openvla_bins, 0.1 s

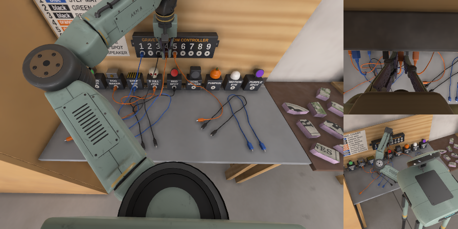R -24 -275 591, 0 38 92, 100 0 0, 13. Base. Head 1 53. Camera 538, 0 -60 -80

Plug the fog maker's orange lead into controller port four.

128 127 129 128 128 128 1 128 128 128 128 128
